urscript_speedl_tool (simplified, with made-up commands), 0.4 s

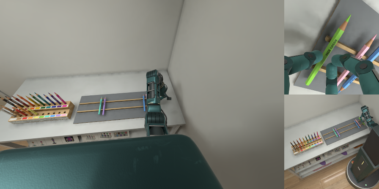R 100 659 465, -14 99 -2, -98 -14 -10, 12, tips 0 -25 152, 8 4 153, -8 5 153. Base. Head 85 52. Camera 717, 0 79 62, 100 0 0

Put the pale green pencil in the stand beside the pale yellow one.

speedl(in_tool([0.000, -0.001, 0.049, 0.00, 0.00, 0.00]), a=5)
rq_move(235)
set_thumb([0.000, 0.000, 0.000])
set_index([0.000, 0.000, 0.000])
set_middle([0.000, 0.000, 0.000])
set_base([0.000, 0.000, 0.000])
set_head([0.00, 0.00])
